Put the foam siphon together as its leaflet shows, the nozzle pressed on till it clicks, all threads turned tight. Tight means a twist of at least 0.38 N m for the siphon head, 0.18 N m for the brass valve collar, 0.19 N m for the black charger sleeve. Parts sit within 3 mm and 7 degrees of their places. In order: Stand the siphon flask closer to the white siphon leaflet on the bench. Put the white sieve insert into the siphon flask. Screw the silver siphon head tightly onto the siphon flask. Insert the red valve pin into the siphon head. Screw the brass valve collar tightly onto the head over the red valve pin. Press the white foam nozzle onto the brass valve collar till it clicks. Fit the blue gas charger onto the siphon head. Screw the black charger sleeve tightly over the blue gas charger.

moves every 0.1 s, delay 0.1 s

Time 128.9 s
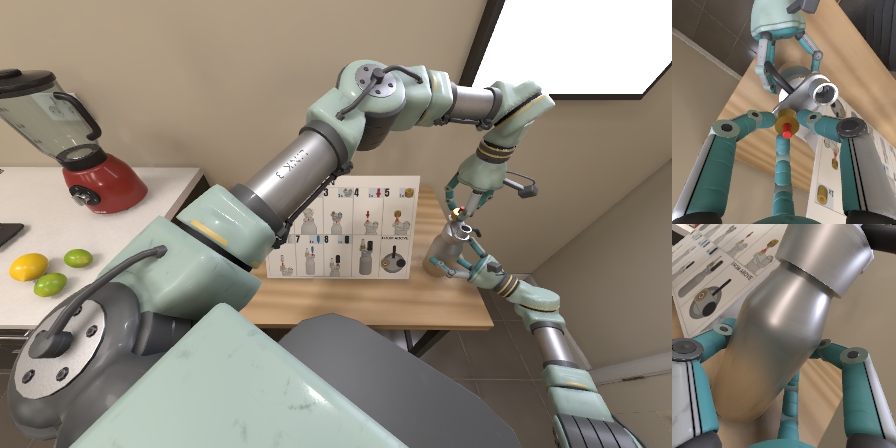C548 R578634349428499570570502572062t500438646i516522642m482522643e596621242 L576598352500600500481500402027t500525646i517490646m484489646e508532334 E533547

L498495499500425500500m501502499
L498497499500423500500t500498500
L498499499500423500500m501503499e502508501
L498499499500423500500m501503499
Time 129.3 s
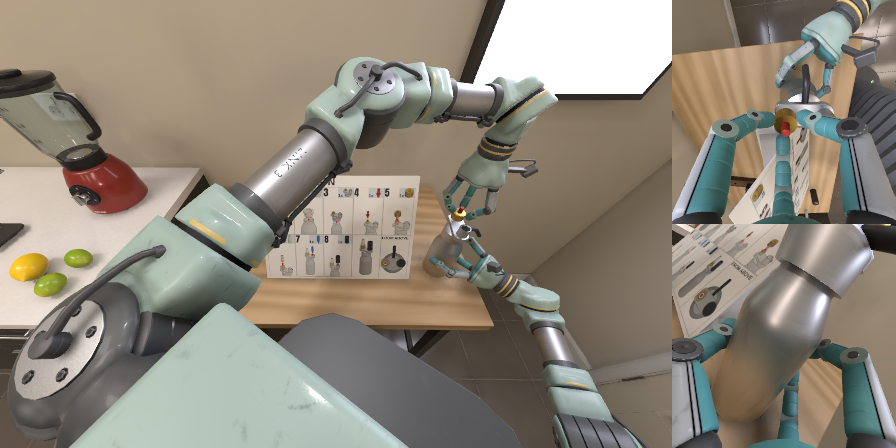C548 R578634349428499570570502572062t500438646i516522642m482522643e596621243 L576597352500600500559500419026t500524646i517490646m484489646e507531334 E533547

L498500499499423500500
L499499499500423500500
L499500499500422500500
L499500499500422500500
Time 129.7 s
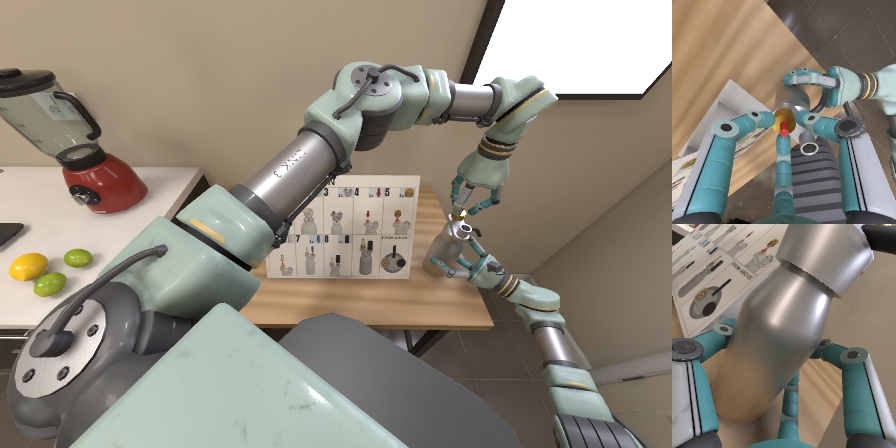C548 R578634349428499570570502572062t500438646i516522642m482522643e596621243 L576597352500600500600500491025t500523646i517490646m485490645e507533335 E533547

L499500499500422499500
L498499500500423499500
L498500500500423500500
L498501500500423500500
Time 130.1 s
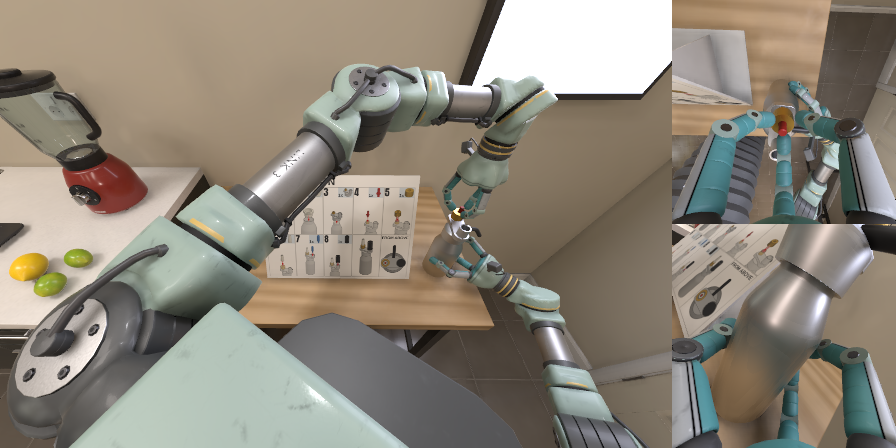C548 R578634349428499570570502572062t500438646i516522642m482522643e596621243 L576597352501600500580499560024t500523646i517490646m485491645e507533335 E533547

L499503499500424500500
L499505499500431500500
L499506500500442500500
L499506500500462500500i500499500m498501501
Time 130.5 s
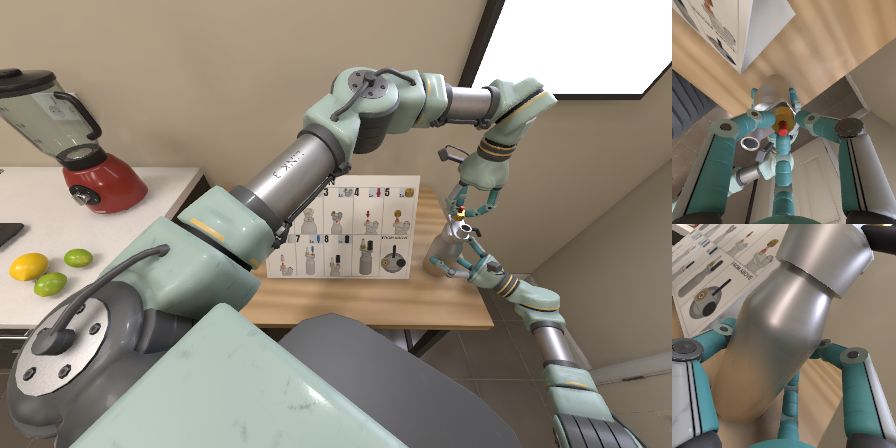C548 R578634349428499570570502572062t500438646i516522642m482523643e596621243 L576597351501600500505500600024t500523646i518490646m487491644e507534336 E533547

L499505500500479500500
Lm497501502
Ri501483498m496481498 Lm496500503
Li498499500
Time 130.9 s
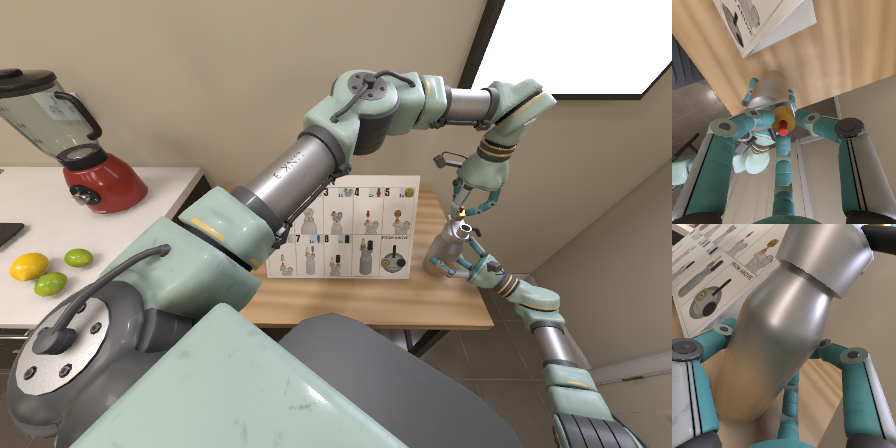C548 R578634349428499570570502572062t500438646i516522642m482523643e596621243 L577598352501600500486500599024t500523646i519490646m487492643e507535336 E533547

Lm495499504
Lt500497500i500498500m496500504
L498505501t500496500i501499500m498500503
L498506501500503501500t500496500m499500503
L497507501500513501500t500496500m499501503
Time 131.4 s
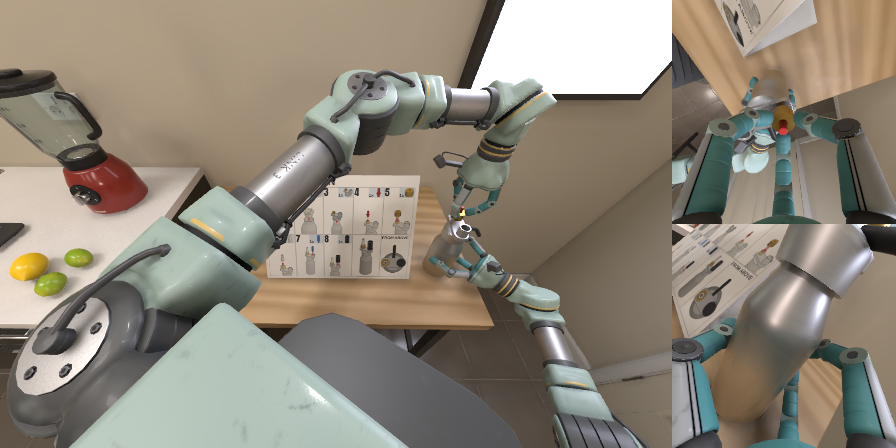C548 R578634349428499570570502572063t500438646i516522643m482523643e596621243 L577597352501600500486500599022t500520646i520488646m488492644e507535336 E533547

L497507500500526501500t500497499i495503498m499501501
L496507500500542501500t500496498i492504497m501502500
L496507500500554501500t500495498i491505497m503502500
L496507501500561501500i494505498m504501500
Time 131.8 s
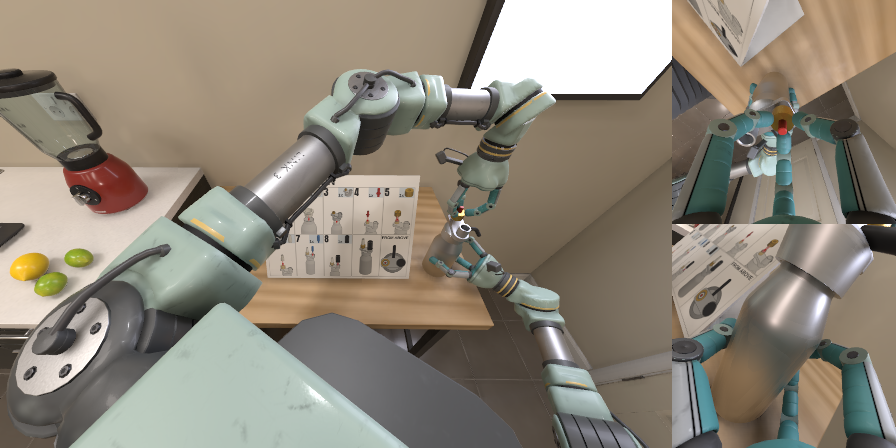C548 R578634349428499570570501572063t500438646i516522643m482523643e596621243 L577598352501600499515500599021t500519646i518488646m488493643e507535336 E533547

L496507501500565501500
L496507502500566501500m505501499
L496507502501566500500
L496507503501566500500
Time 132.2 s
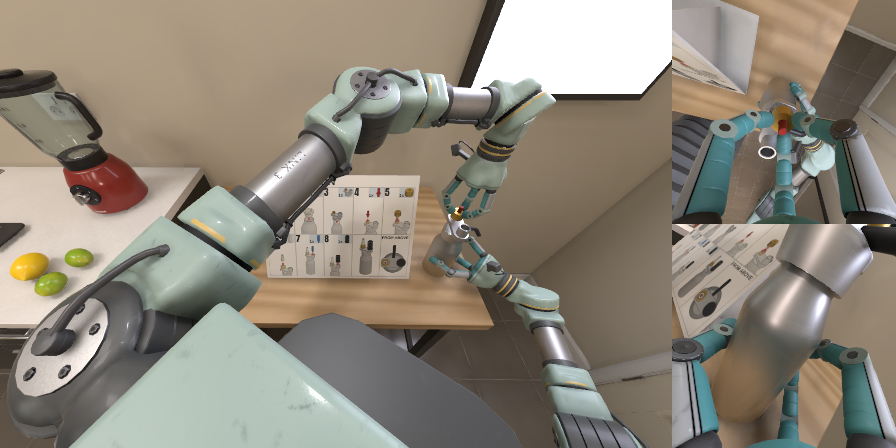C548 R578634350428499570570502572063t500438646i516522643m482523643e596621243 L576597352500600499574501567020t500519646i518489646m487493644e507534336 E533547

L496507503501565500500
L497507503500559501500
L497507503500552501500
L498507503500543500500i496504498m506500499
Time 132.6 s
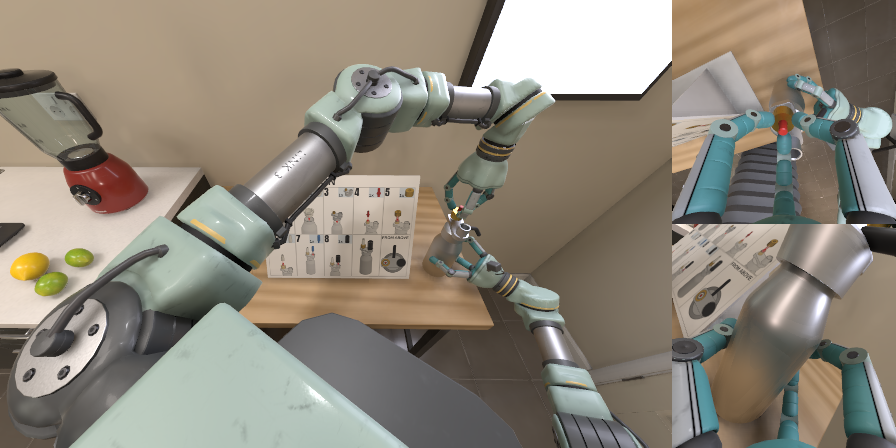C548 R578634350429499570570502571063t500438646i516522643m482523643e596621244 L576598352500600498600500500020t500519646i518489646m487493644e508533335 E533547

L498507503501537500500
L498507503501533500500
L498507503501530500500
L498507503501527500500
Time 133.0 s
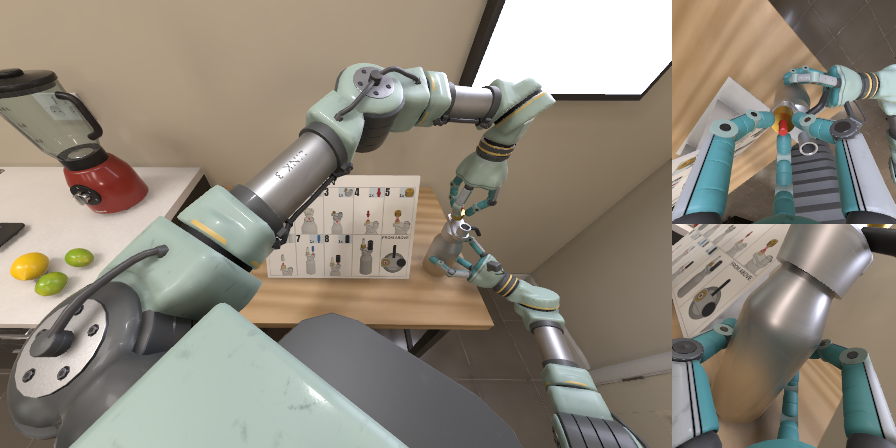C548 R578634350429499570570502571063t500438646i516522643m482523643e596621244 L576598352499600499593500463020t500519646i518489646m487493643e508533335 E533547

L499507503500525500500
L499507503500524500500
L499507503500524500500
L499507502501524500500m507499499
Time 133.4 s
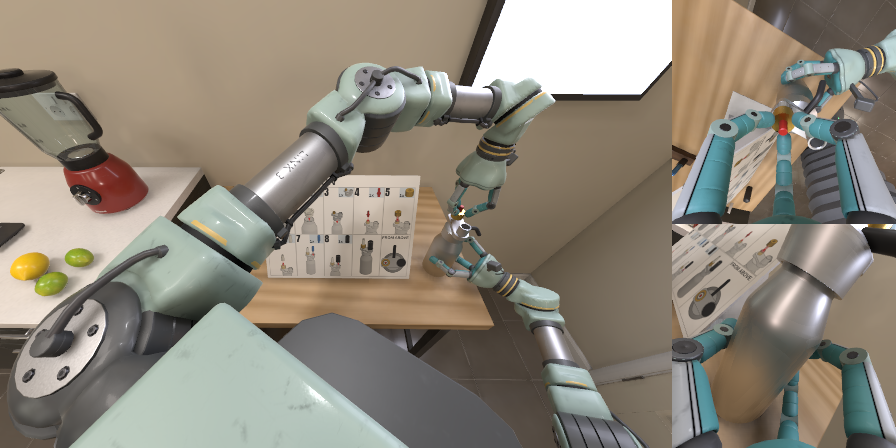C547 R578634350429499570570502571063t500439646i516522643m482523643e596621244 L576598352499600499582500443020t500519646i518489646m487493643e509533335 E533547

Rt500527499i502483498m497482498 L499507502501524500500i495504498m504502500
L499507502501524500500
L499507502500524500500
L499507502500524500500
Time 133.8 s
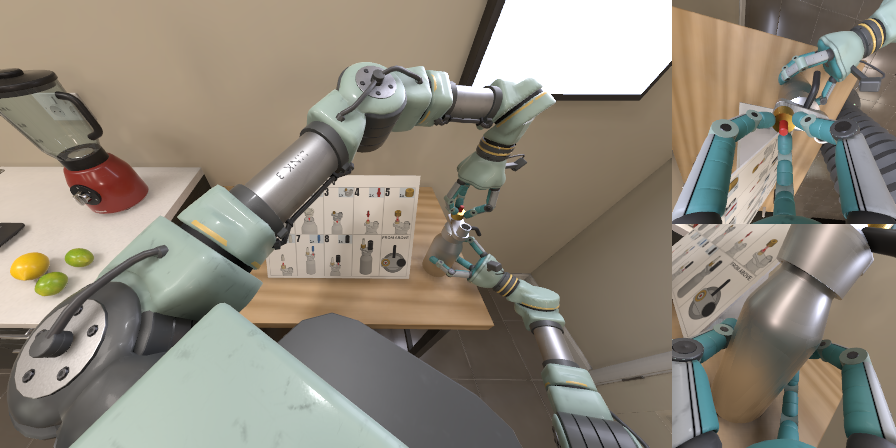C547 R578634350429499570570502571063t500438646i516522643m482523643e596621244 L576598352499600499566500425020t500520646i517490646m486494644e509533335 E533547

L499507502500524500500
L499507502501524500500t500494498i497503499m506499500
L500507502501524500500i496504498m505500500
L500507501500524500500
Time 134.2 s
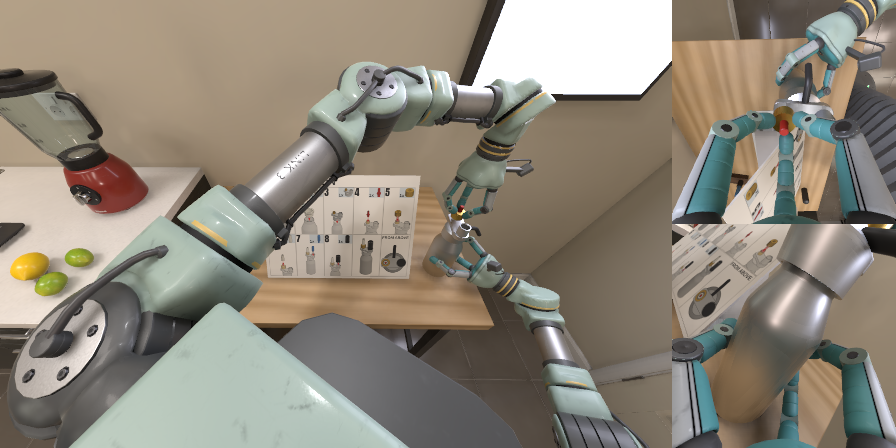C547 R578634350429499570570502571063t500439646i516522643m482523643e596621244 L576598353499600499545500411020t500520646i516489646m486495644e509533334 E533547

L500507501500525500500
L500507501500527500500
L500507501500530500500
L500507501500535500500
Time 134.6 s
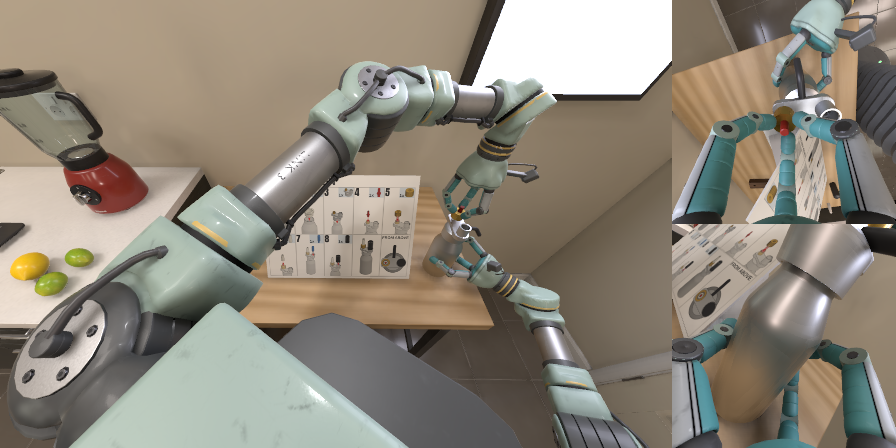C547 R578634350429499570570502571063t500438646i516522643m482523643e596621244 L576598353498600500516500401020t500520647i514489645m484497644e509532334 E533547

L500507501500539500500
L500507501500542499500i499505499m508496499
L500507501500542499500
L499507501500535500500i501506500m509493500
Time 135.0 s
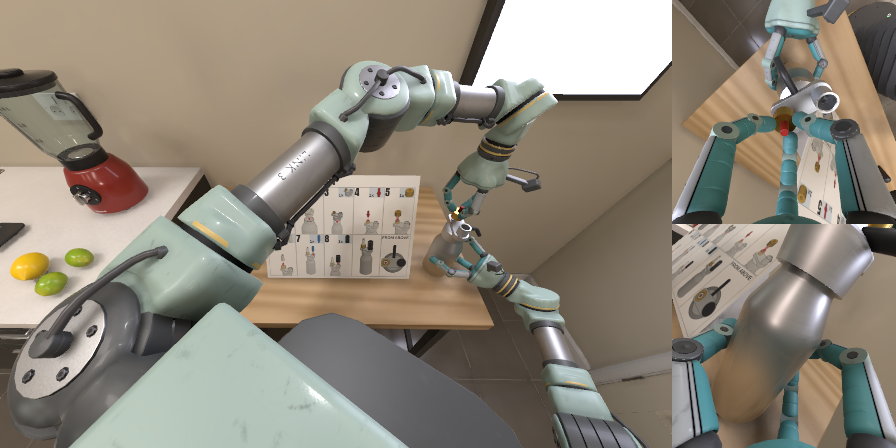C547 R578634350429499570570502571063t500438646i516522643m482523643e596621244 L576598353499600500475500403020t500519646i512488644m483500644e509532334 E533547

L499507501500527500500
L499508501500520500500t500495498i499504500m507495500
L500508501500517500500
L500508501500515500500
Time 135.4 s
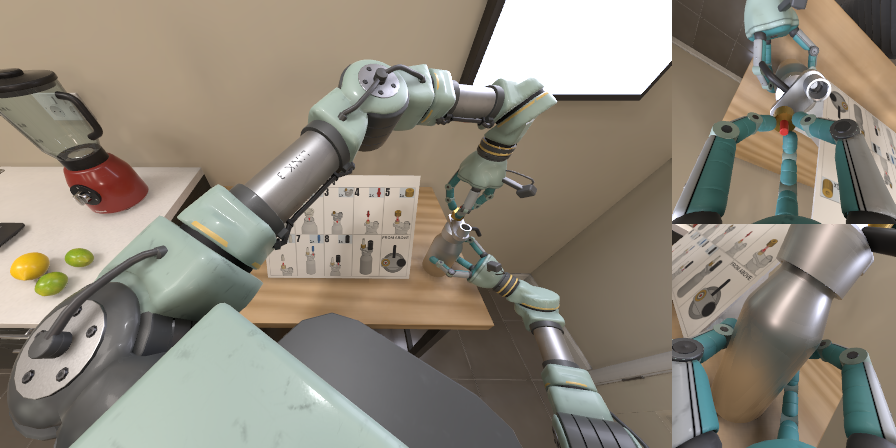C547 R578634350429499570570502571063t500438646i516522643m482523643e596621243 L576598353499600500452500412019t500519646i513489644m484500644e509532334 E533547

L500508501500514500500
L499508501500511500500
Ri502482498
hold
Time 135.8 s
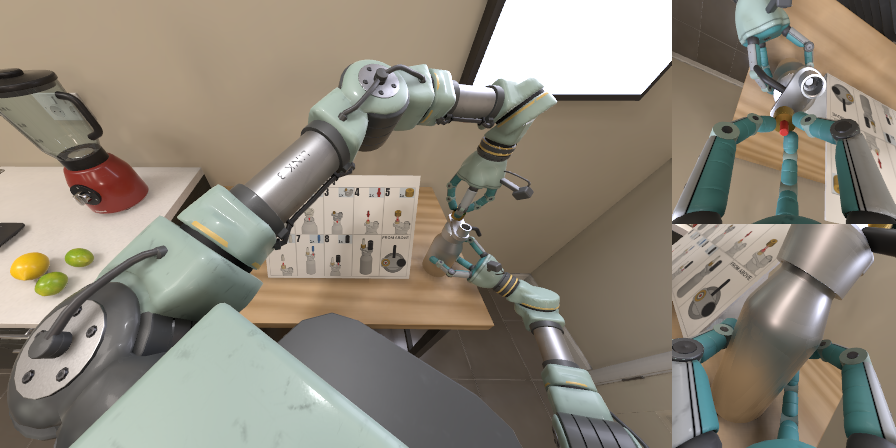C547 R578634350429499570570502571063t500438646i516522643m482523643e596621243 L577598353499600500443500418019t500519646i513488644m483500644e509532334 E533547

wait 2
L499507501t500496499i500504500m505496500
L499506500500499500500t500499500i500501500m502499500
L500506500500489500500t500501500i501500500m499500500
L500506500500477500500t500502499i502499500m498498500
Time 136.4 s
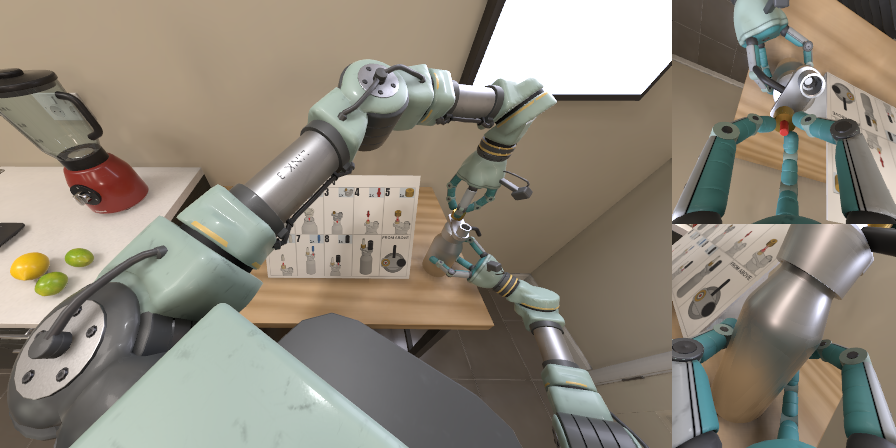C547 R578634350429499570570502571063t500438646i516522643m482523643e596621243 L576598353499600500443500418020t500521647i512488644m483501644e509532334 E533547

L500505500500461500500t500502500i504497501m497497501
L499504499500450500500m497497501
L500504499501442500500
L500503498501439500500t500499499i500499500m498498501
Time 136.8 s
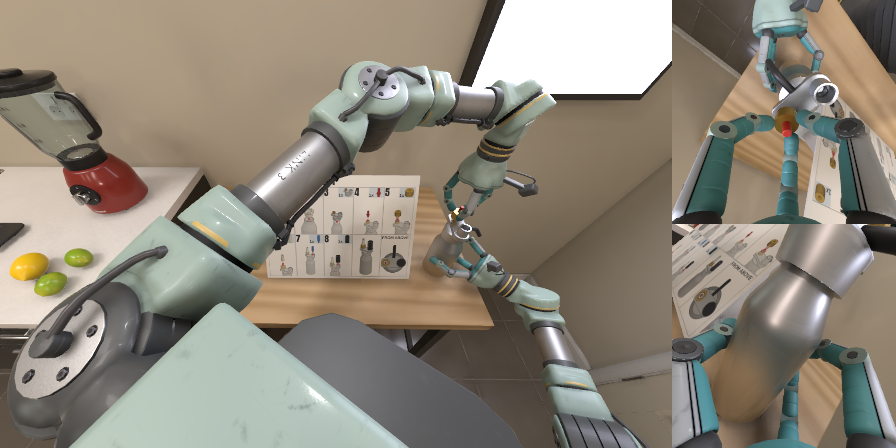C548 R578634349428499570570502572063t500438646i516522643m482523643e596621243 L576599353499600500473500404026t500525647i515487644m481500643e509532334 E533547

L500503498501438500500i499500500
L499503498500438500500m501500500
L499504499500444500500t500498499m503502499
L499504499500453500500t500499500
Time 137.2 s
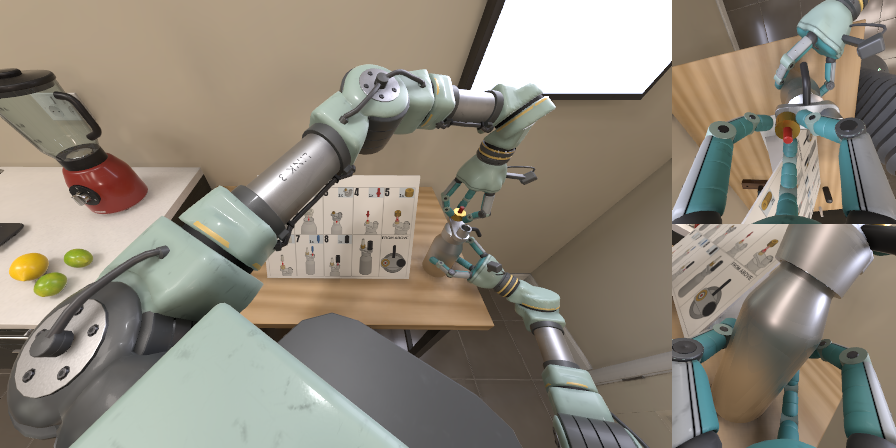C548 R578634349428499570570502572063t500438646i516522643m482522643e596621243 L576600352498600500546501411029t500524646i515486645m477496645e509534334 E533547

L499503499500469499500m504503499
L499502498500483499500m504504498
Lm505505498
Lm506505497
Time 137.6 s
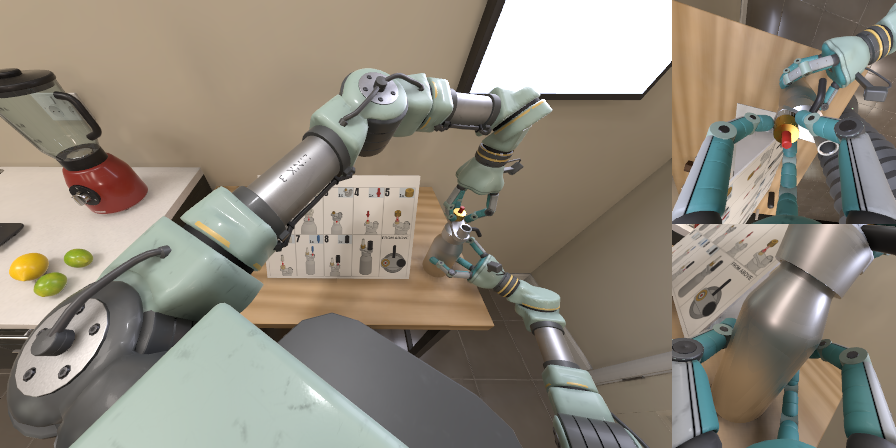C548 R578634349428499570570502572063t500438646i516522643m482522643e596621243 L577601352499600499573500431029t500523646i515486645m477496646e509534334 E533547

Lm506505497
Lm507505497
Lt500497500i502504502m504493501
Lt500496500m503492501
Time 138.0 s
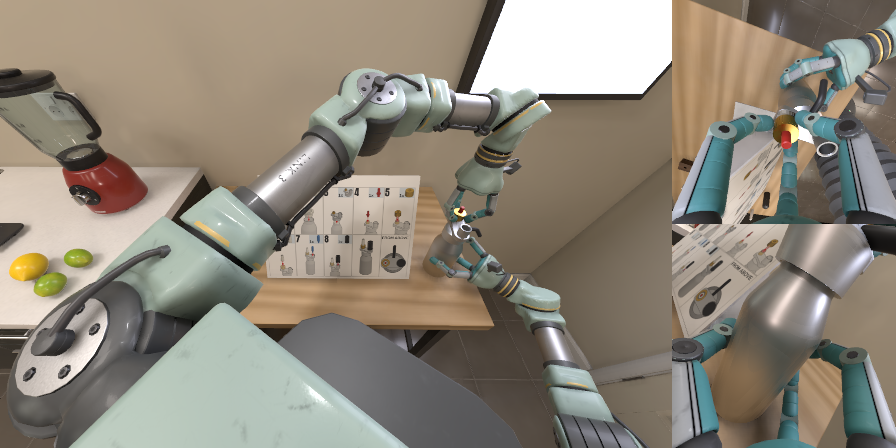C548 R578634349428499570570502572063t500438646i516522643m482522643e596621243 L576601352499600499574500433028t500523646i515486645m478497645e509534334 E533547

L499500500t500496500i501504501m502492501
Lt500496500i497503500
L498500501500501500500t500501500i496503500
L498500501500507500500t500497499i497502499m506501499
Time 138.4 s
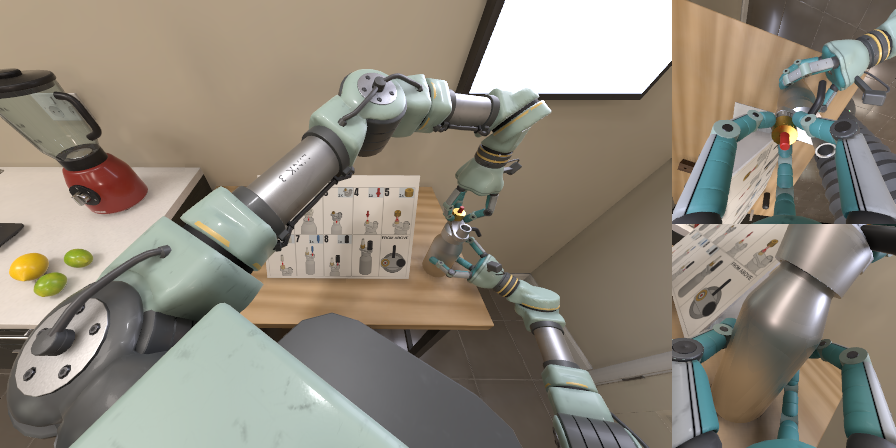C548 R578634349428499570570502572063t500438646i516522643m482522643e596621243 L577601352499600499574500433026t500520647i516491647m478489647e509535334 E533547

L498500500500514500500t500489495i489507493m515508493
L498500499500519500500t500483492i484509489m520512489
L498499499500522500500i485509491
L498499499500523500500t500484492i486509491m520512489
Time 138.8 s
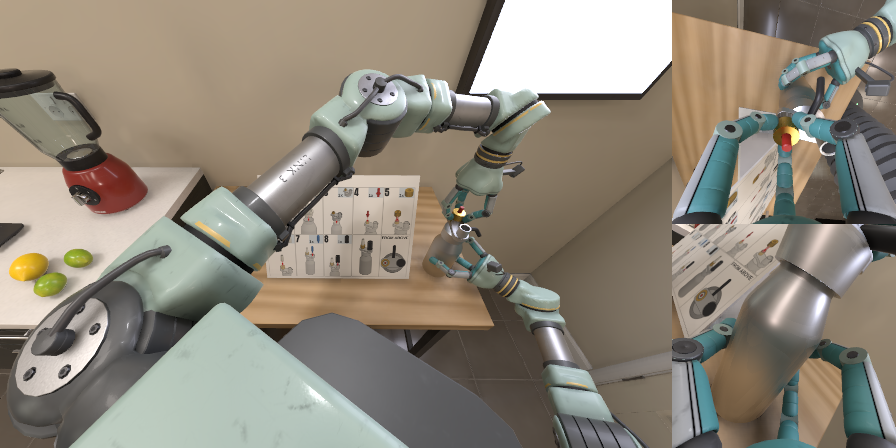C548 R578634349428498570570502572062t500438646i516522643m482522643e596621243 L577602352499600499562500421022t500519646i512491645m479490646e509535334 E533547

L498499499501523500500t500482491i484511490m523513487
L498499499501523500500t500480490i483514488m526513485
L499499499501522500500t500479489i482515487m528512484
L499499499500519500500i484516487m529511484
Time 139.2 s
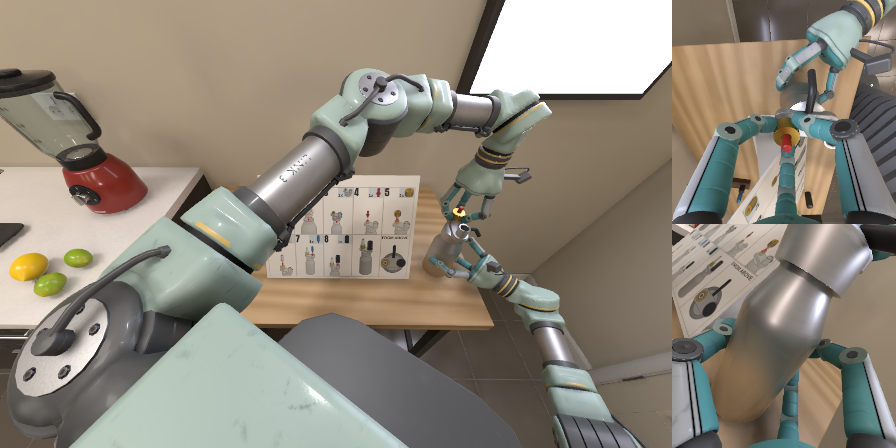C548 R577634349428498570570502572062t500438646i516522643m482522643e596621242 L577602352499600500540501408022t500518646i510489644m477494646e509534334 E533547

L498499500500516500500i485518488m530510484
Rt500529498i501482497m497482498 L498499500500513500500
L498499500500512500500i486519488m531508484
L498499500500511500500
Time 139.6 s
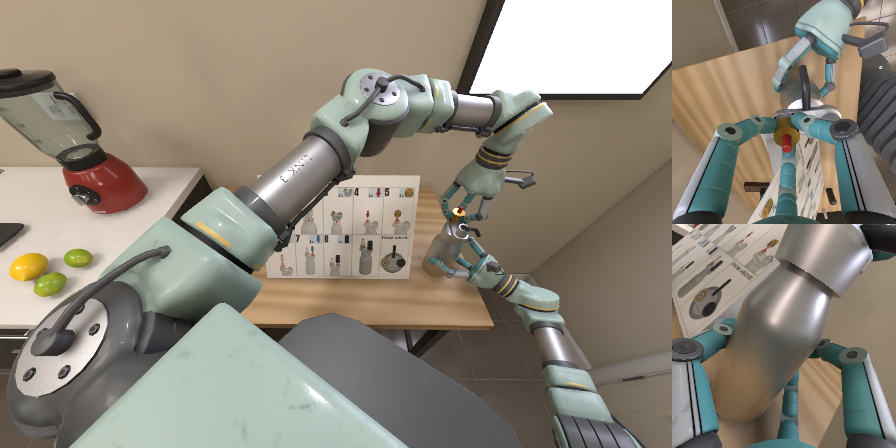C548 R577634349429498570570502571062t500438646i516522643m482522643e596621242 L577602352498600500525500403022t500518646i510489644m477494646e509534334 E533547

L498499500500511500500t499480489i487520487
L498499500500512500500
R499498499500500500500 L498499499500498500500t499480489i487521487m532506483
hold
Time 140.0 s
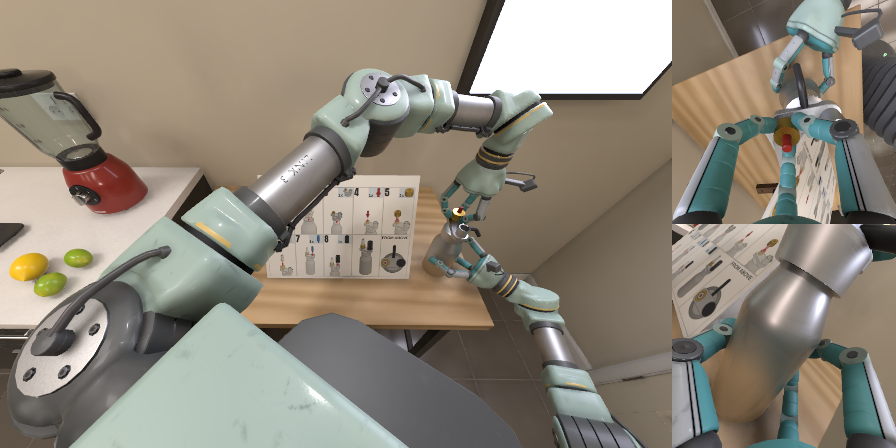C548 R578634349429498570570502571062t500438646i516521642m482522643e596622242 L577602352498600500516500401022t500518646i510489644m477494646e510534334 E533547

Lt499480489i488522487
hold
hold
L498498499t499486494i489514492m519507491
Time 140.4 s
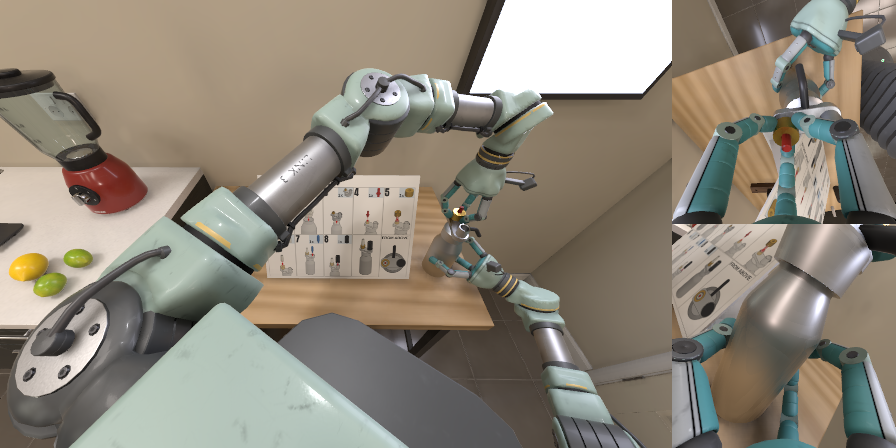C548 R578634349429498570570502571062t500438646i516521642m482522643e596622242 L577602352498600500522500402022t500518646i511490645m478493646e509534333 E533547

R498499499 Lt500497499i498504499m505501499
Rt500530498i501482497m498481498 L498497499t500501500i501500500m499500500
L498496499t500502500i502499500m498498500
L498488499
L497478499
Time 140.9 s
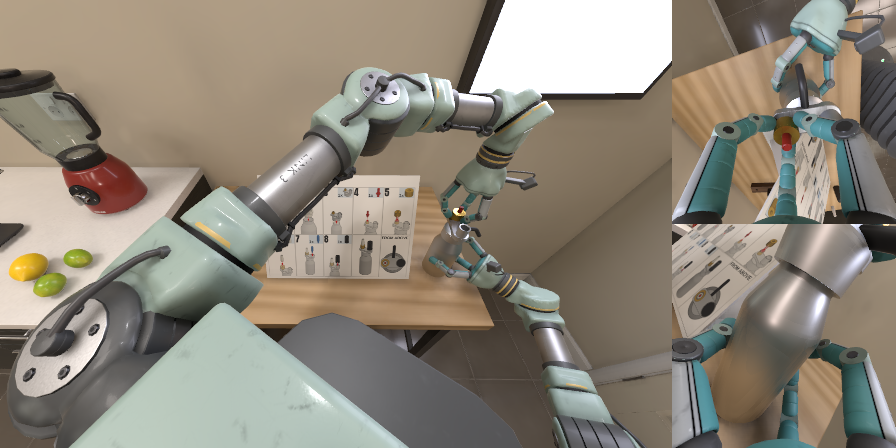C548 R577634349429498570570502571062t500438646i516521642m482522643e596622242 L577601352498600500522500402027t500521647i513488645m475493646e509534333 E533547

L496464499t500500499
L492454498500499500500
Rt500529498m497482498 L482452497500497500500t500501499i504499500m502499500
L469456495500496500500t500502500i506499501m504498500
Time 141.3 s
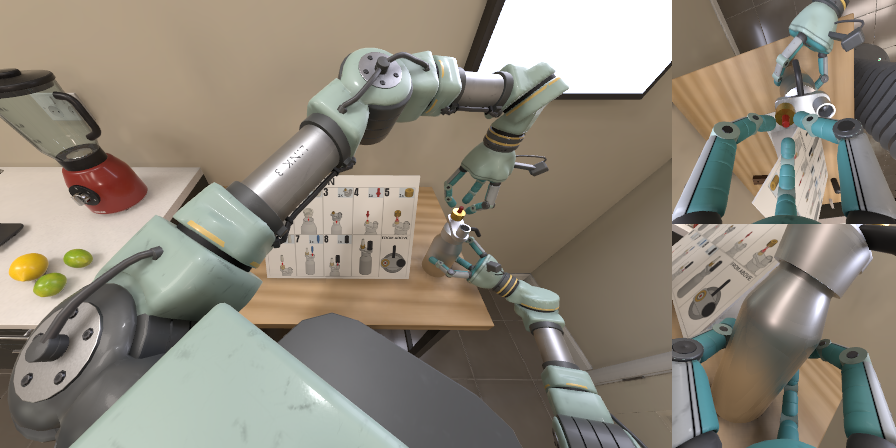C548 R577634349429498570570502571062t500438646i516521642m482522643e596622242 L575589351498600500522500403027t500521646i514488645m475491646e507526332 E533547

Ri502483497 L451465493500494500500t500502501i506500501
L436474492500494500500m502498500
L424485491500492500500t500501501i503500501m501498501
L417494490500491500500
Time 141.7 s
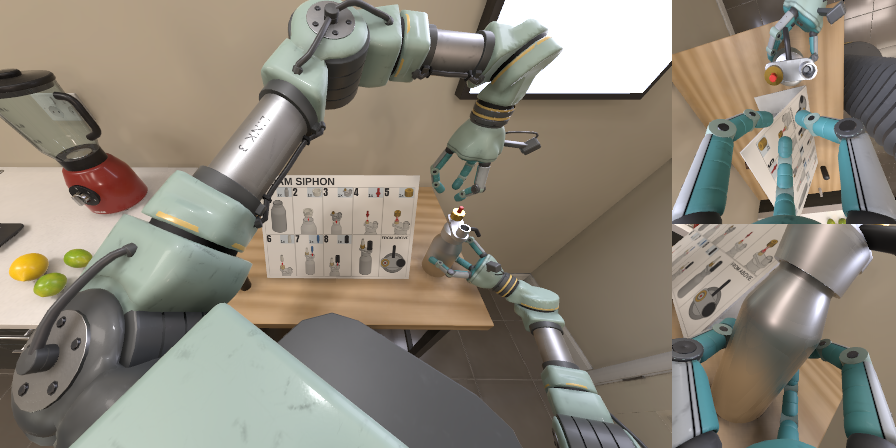C548 R577634349429498570570502571062t500438646i516522642m482522643e596622242 L561580350498600500528501404030t500523646i519488646m479489646e495518337 E533547

L414502489499490500500
L414508488499490500500
L414512488500490500500
L415515488500490500500
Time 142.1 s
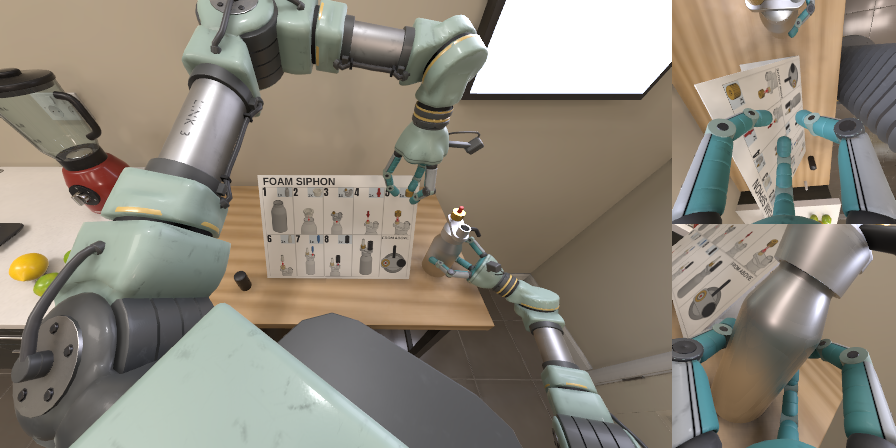C548 R577634349429499570570502571062t500438646i516522642m482522643e596621242 L535581347499600500538501408032t500524647i520488646m479488647e468514344 E533547

L415516488500489500500
L416518489499488500500
L416520490499488500500
L417521490500488500500
